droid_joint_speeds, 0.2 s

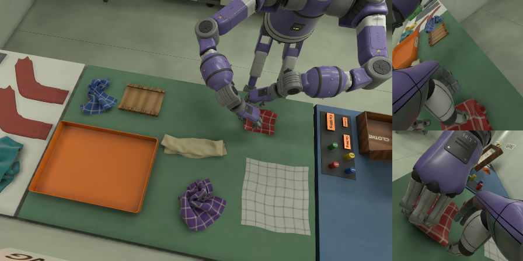R joints 97 49 -73 81 113 -66 -65, 539 -168 79, 1 9 -100, 6 99 9, 44, tips 15 17 124, 21 76 125, 4 76 125, -12 76 122. L joints 112 10 -95 90 86 -52 -6, 450 -146 80, 0 9 -100, -7 99 9, 44, tips 15 -18 124, 21 -76 125, 4 -76 125, -13 -77 121. Torso joints 399. Base. Camera 994 -334 971, -37 -5 -93, -19 98 2

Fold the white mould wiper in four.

[0.23, 0.22, -0.10, 0.49, -0.39, 0.27, 1.02, 0.54, 0.000, 0.000, 0.000, 0.000, 0.000, 0.000, 0.000, 0.000, 0.000, 0.000, 0.000, 0.000, 0.23, 0.56, -0.07, 0.72, -0.39, 0.19, 0.98, 0.54, 0.000, 0.000, 0.000, 0.000, 0.000, 0.000, 0.000, 0.000, 0.000, 0.000, 0.000, 0.000, -0.006, 0.000, 0.000, 0.00]
